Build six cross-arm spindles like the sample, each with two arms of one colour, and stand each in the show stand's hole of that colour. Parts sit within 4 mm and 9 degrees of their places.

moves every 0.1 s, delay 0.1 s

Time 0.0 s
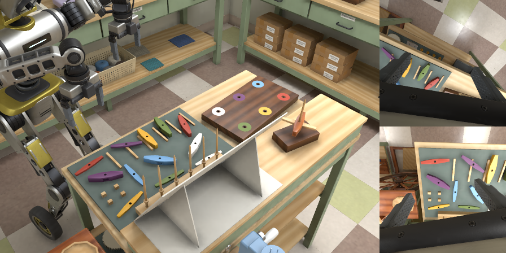C542 R423682467500600500556500583110e356637443 L444677552500600500556500583110e448633623

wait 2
R499499499500502500500
R497499497500506499500
R495498495501510499500
R493497494501513498500
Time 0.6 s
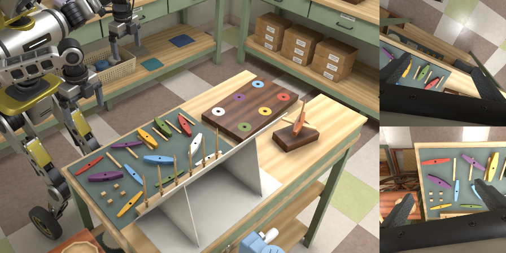C542 R423682466501600500561499579110e355637443 L444677552500600500556500583110e448633623

R491496493501516498500
R489496491501520498500e484504492
R487495490502524497500e483505491
R485495489502526497500e478505490
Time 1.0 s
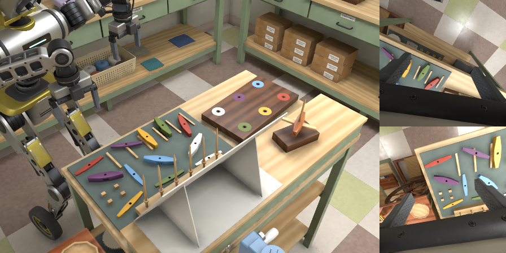C542 R419680463504600501579496561110e350638440 L444677552499600500556500583110e448634623

R483494488503529496500e476503491
R481494488503531496500e474505491
R480494488504533496500e473506492
R479495488505535496500e472506493
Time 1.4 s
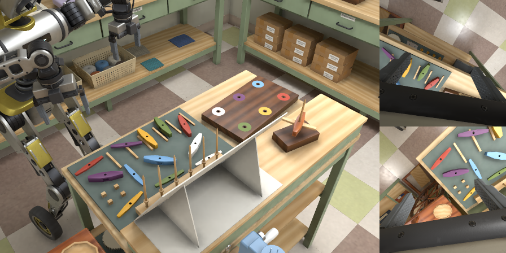C542 R411677457511599502597489521110e339640436 L444677552499600500556500583110e448633623

R478495488505536496500e470506494
R477495489506537496500e469507495
R477496490507538495500e469510496
R476496491507538495500
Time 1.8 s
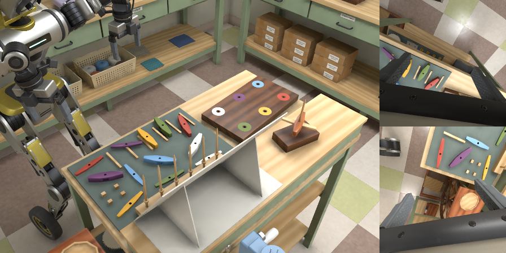C542 R401675452519598502593483466110e326643433 L444677552499600500556500583110e448633623

R476497491507537496500
R477497492507536496500
R478498494507534495500
R479499495508533495500
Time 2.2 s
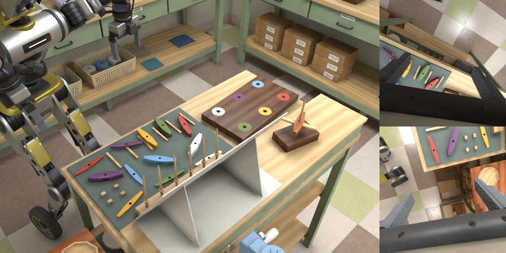C542 R391674449527596500560483422110e313647433 L444677552499600500556500583110e448633623

R480499496508531496500
R481500497507529496500
R483500498507526496500
R485500498507523496500
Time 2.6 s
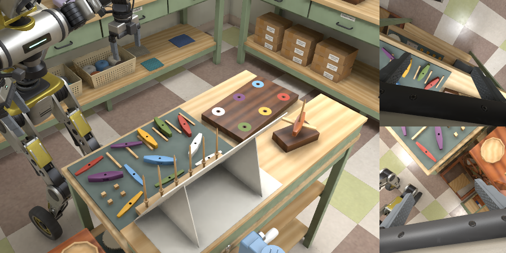C542 R383674447533594497518490402110e302651435 L444677552499600500556500583110e448633623

R488501499506519497500
R490501499504516498500
R492500499503512498500
R494500499502509498500
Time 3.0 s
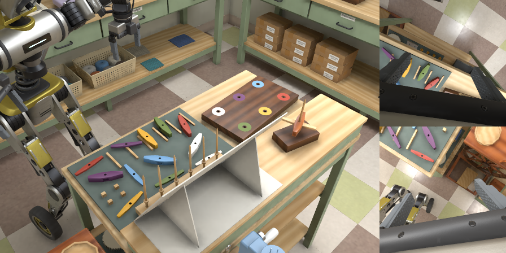C542 R378674447536593495491498400110e295654436 L444677552499600500556500583110e448633623

R497500500502505499500
R499500500501502500500
hold
hold
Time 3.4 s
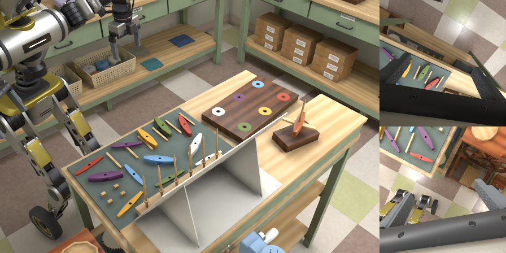C542 R377674447537593494484500401110e293655437 L444677552500600500556500583110e448633623

hold
L502501498499500499500
L504501495498500498500
L507502492496500496500
L511503489494501495500
L515503486493501493500
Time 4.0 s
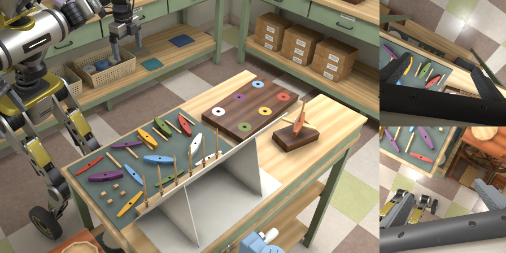C542 R377674447537593494484500401110e293655437 L446677550503600497556501583110e449634623

L518502482491502491500
L520502478490503489500e500500500
L523501476488504487500
L525497473487505486500
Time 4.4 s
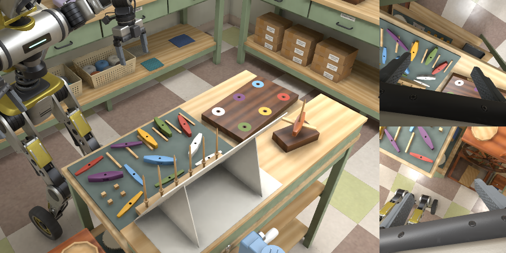C542 R377674447537593494484500401110e293655437 L453679543515598484558504581110e449635622

L526494471486506484500
L527491469485508482500e501502500
L526487467484510480500e501502501
L524481465483512479500e502505500
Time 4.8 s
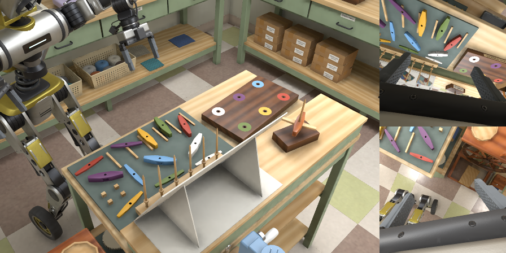C542 R377674447537593494484500401110e293655437 L464677530534587464567505574110e450636622

L520474463482514477500e502505500
L516462460481516474500e501502499
L509452460480518472500e501502499
L501446461480520471500e501502499
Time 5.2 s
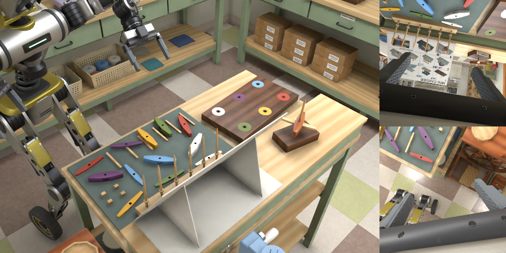C542 R377674447537593494484500401110e293655437 L473666514549559436581497559110e451637621

L492444465481523470500e501502499
L481446470483525468500e501502499
L470452475486526466500e502503498
L461460480489527465500e502503498
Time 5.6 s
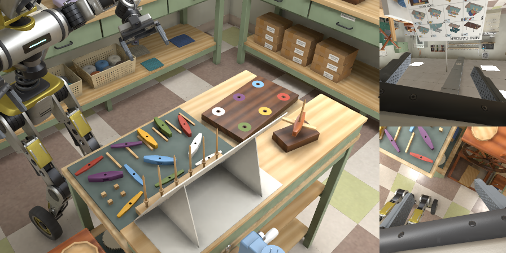C542 R377674447537593494484500401110e293655437 L470643499540518410589471534110e451638620

L455471486492528465500e502503498
L451485492495528465500e502503498
L449498497498527464500
L449510502502527464500
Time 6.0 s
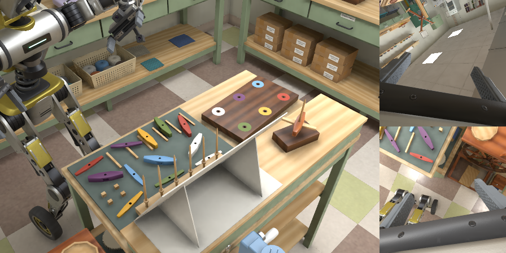C542 R377674447537593494484500401110e293655437 L452630493503494400572430506110e452638619

L452519507506527465500e501500496
L458528511509526466500e501499495
L468538514513523467500e501498494
L479542517515521468500e500495494
